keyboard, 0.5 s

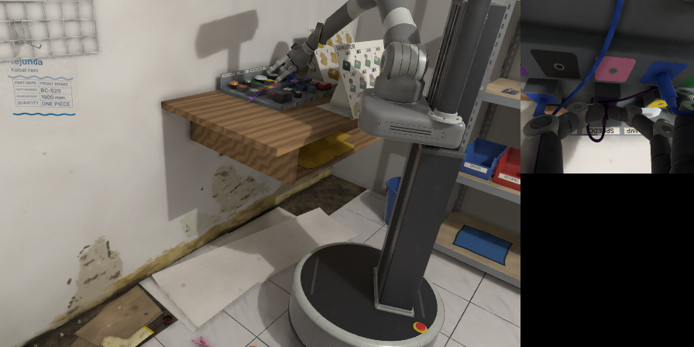R 144 434 1937, -54 77 33, -57 -4 -82, 3, tips 0 -16 160, 30 96 176, 0 10 162, -30 95 176. Base. Camera 1351, 3 45 89, 100 -7 0

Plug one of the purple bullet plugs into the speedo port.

> a1 r6 x3 thumb 0 -26 17 index 0 22 -13 middle 0 38 29 ring 0 20 -12
